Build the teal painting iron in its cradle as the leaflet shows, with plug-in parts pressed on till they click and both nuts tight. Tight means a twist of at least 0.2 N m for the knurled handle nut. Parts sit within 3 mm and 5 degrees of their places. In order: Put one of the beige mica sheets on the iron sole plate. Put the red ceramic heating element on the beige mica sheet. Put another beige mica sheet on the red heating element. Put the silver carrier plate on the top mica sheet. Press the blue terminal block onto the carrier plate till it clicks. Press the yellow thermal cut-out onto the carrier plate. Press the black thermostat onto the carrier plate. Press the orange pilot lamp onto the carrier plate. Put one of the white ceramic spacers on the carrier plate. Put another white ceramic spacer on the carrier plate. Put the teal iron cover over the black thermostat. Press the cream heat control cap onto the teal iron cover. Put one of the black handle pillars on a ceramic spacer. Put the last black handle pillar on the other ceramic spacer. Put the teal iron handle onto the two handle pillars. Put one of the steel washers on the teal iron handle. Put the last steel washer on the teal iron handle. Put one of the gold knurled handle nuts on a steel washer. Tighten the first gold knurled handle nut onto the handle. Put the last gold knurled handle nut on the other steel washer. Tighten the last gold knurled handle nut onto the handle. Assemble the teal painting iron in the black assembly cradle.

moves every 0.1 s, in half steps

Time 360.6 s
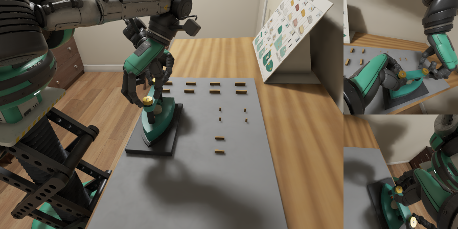C537 R477574371501600499412501452032t515523624i524571625m506571626r490540566l478539559e440515329 L482576397487557419401501517009t517471624i516439624m507455563r490457556l478458551e428533515

hold
R502500500500500500500
hold
hold
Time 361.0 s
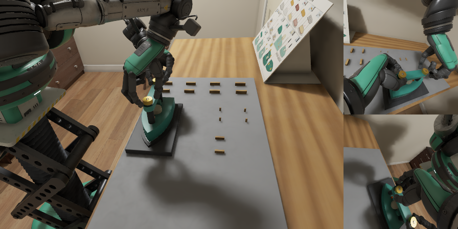C537 R477574371501600498412500452032t515523624i524571625m506571626r490540566l478539559e440515329 L482576397487557419401501517009t517471624i516439624m507455563r490457556l478458551e428533515

Rt500501500i500499500m500498500e497492503
R500498502500500502500t500507500i500493500m500493500
R500498502t500512500i500488500m500488500
Rt501508498i499496499m500496498
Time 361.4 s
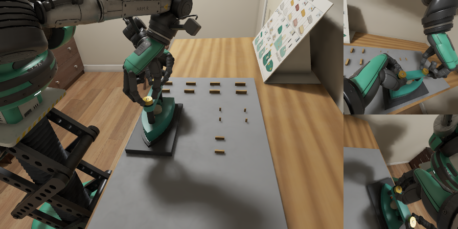C537 R476574371501600499412500452021t515528625i524565626m506565626r490540566l478539559e440514330 L482576397487557419401501517009t517471624i516439624m507455563r490457556l478458551e428533515

Rt500499500i499499500m500498500
Rt501509497i499495498m500494497
Rt502522493i498487497m499487496r500500497l500500498
Rt504534486i498482494m499483493l501500497
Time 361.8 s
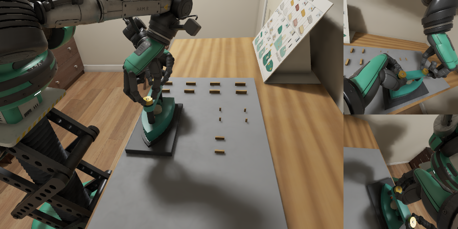C537 R476574371500600499412500452016t515530624i524561625m506562625r490540564l478539558e440514329 L482576397487557419401501517009t517471624i516439624m507455563r490457556l478458551e428533515

Rt504535485i497483494m499483492r500500497
R502500500500508500500t504534485r500500497l501501498
R502500500500546500500r500500497l501500498
R504500499501586498500t503532486i498485494m499484493l500500498e495506464
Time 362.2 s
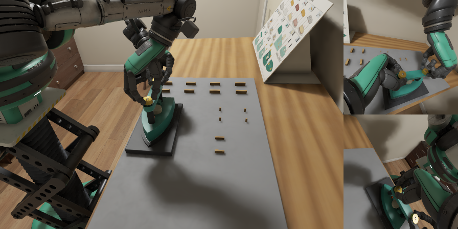C537 R476574371501600498404500472015t515531624i523561625m506562625r490540561l479540555e440515328 L482576397487557419401501517009t517471624i516439624m507455563r490457556l478458551e428533515

R503500497501608498500t503530487m499485493r500500497l500500498
R501500498502614500500t503528489i498486495l500500498e479498429
R501502498502616500500t504526490i497487495m499485493r500501497l500501498 Le502510500
R501500498502614500500t506525491i497489496m499487494l500501498e460514403
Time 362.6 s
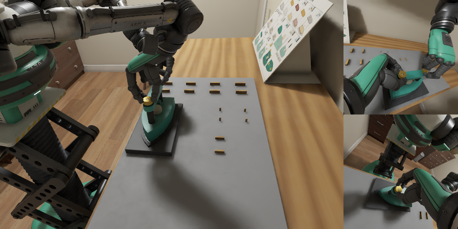C537 R476574370501600498414502551014t513532624i525560625m506562625r490541558l479540553e436515315 L482576397487557419401501517009t517471624i516438624m507455563r490457556l478458551e428533515

R501500498504614499500t506524491
R501500498504616499500t506523492m500488495r500501499l500501499
R501500498501616498500i497489496l500501499
R501502498501614498500e423470430
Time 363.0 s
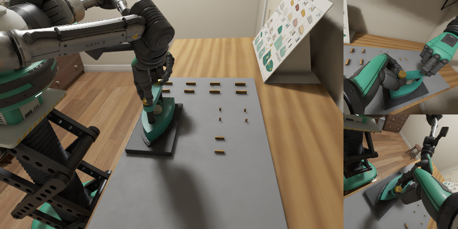C537 R476574371500600498479502598015t514532624i524561625m506562625r490542557l478542551e424516297 L482576397487557419401501517009t517471624i516438624m507455563r490457556l478458551e428534515

R501502498501614498500r499501499
R501502498501614498500e429436472
R500502498501604498500
R500502498501592498500e450398533
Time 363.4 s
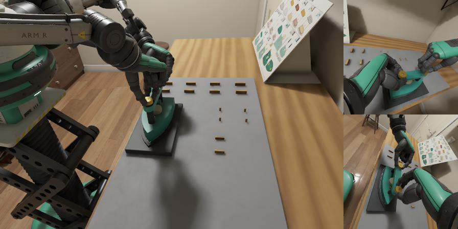C537 R476574371500600499553500585015t514532624i524561625m506562626r490542556l478542551e411504291 L482576397487557419401501517009t517471624i516438624m507455563r490457556l478458551e428534515

R500504500500582498500i497487495m500487494r500501500
R501502498500572498500
R501502498500564498500e470400604
R501502496498560499500t506524491e478432588
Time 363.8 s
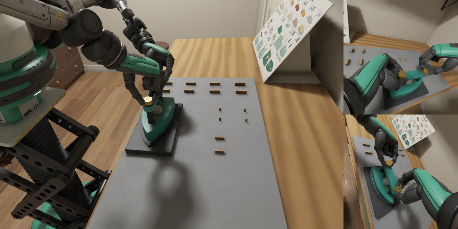C537 R476574371501600500587499549015t514532624i524561625m506562625r490543556l478542551e403482307 L482576397487557419401501517009t517471624i516438624m507455563r490457556l478458551e428534515

R501502496498564500500e490460562
R501504498500574500500e509486537
R501502498500582498500t505525490i497485495m499486494e528506520
R501502498500594498500e550524512
